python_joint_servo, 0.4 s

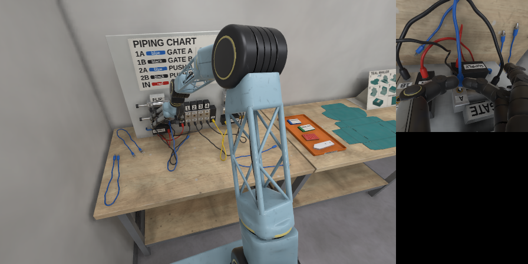R joints 5 30 14 97 8 31 -89, 831 124 156, 36 23 -91, -2 97 24, 5, tips 0 -18 160, 30 95 176, 0 10 160, -30 94 177. Torso joints 469. Base. Head -16 40. Camera 21 180 750, 74 -21 -64, -28 -96 0
arm.servo_j([0.095, 0.515, 0.247, 1.702, 0.143, 0.550, -1.557])
arm.gripper.move(0.005)
arm.move_thumb(0.000, -0.018, 0.160)
arm.move_index(0.030, 0.095, 0.176)
arm.move_middle(0.000, 0.010, 0.160)
arm.move_ring(-0.030, 0.094, 0.177)
torso.move(0.469)
base.move(0.000, 0.000, 0.000)
head.move(-0.281, 0.698)

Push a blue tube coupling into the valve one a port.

arm.servo_j([0.085, 0.510, 0.240, 1.699, 0.138, 0.558, -1.543])
arm.gripper.move(0.000)
arm.move_thumb(0.000, 0.002, 0.146)
arm.move_index(0.030, 0.094, 0.176)
arm.move_middle(0.000, -0.016, 0.141)
